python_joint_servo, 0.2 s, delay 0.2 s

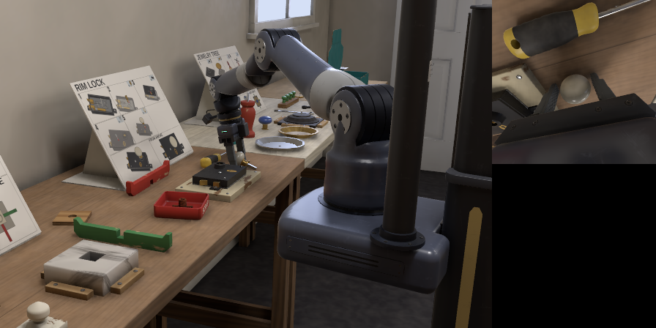R joints 34 81 27 -9 80 137, 564 -387 776, -20 -5 -98, 19 -98 1, 64. Torso joints 484. Base. Camera -315 1121 1266, 47 -84 -27, -87 -50 2
arm.servo_j([0.602, 1.408, 0.477, -0.155, 1.401, 2.390])
arm.gripper.move(0.064)
torso.move(0.484)
base.move(0.000, 0.000, 0.000)

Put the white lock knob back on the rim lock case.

arm.servo_j([0.603, 1.406, 0.471, -0.155, 1.407, 2.387])
